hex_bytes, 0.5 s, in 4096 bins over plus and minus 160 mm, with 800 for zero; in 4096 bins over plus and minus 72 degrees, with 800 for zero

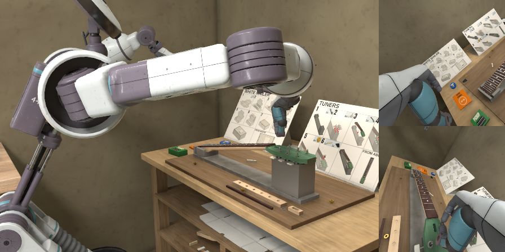R 304 358 1329, 0 100 0, 11 0 99, 0, tips 25 43 134, 27 73 135, 9 55 81. L -82 214 1880, 0 100 0, -94 0 -35, 42, tips 21 -16 153, 21 -101 155, 9 -55 92. Base. Camera 566, -1 23 97, 100 4 0

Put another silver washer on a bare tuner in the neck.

4444D17C18057FE80CFFD800800800800800800800800800800800800800800800A6B800800800800800800800800800800800800
